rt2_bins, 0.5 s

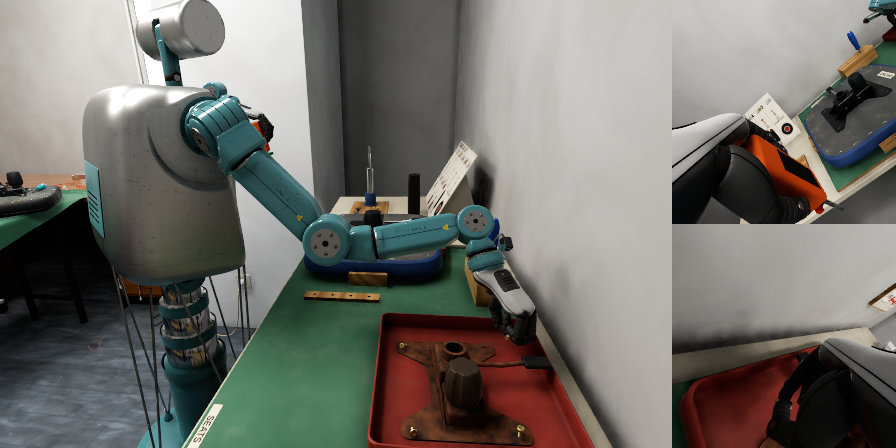R 360 -712 45, -1 0 -100, -36 -93 1, 0, tips 17 38 106, 19 54 107, 6 44 68. L 416 252 347, 15 -15 -98, -69 69 -21, 36, tips 15 -22 124, 21 -73 126, 4 -74 125. Base. Camera -257 -992 492, 59 74 -32, 77 -64 -5

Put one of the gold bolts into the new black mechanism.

0 123 145 169 117 130 159 255 128 128 128 128 128 128 128 128 128 128 128 128 128 128 128 199 128 128 128 128 128 128 128 128 128 128 128 128
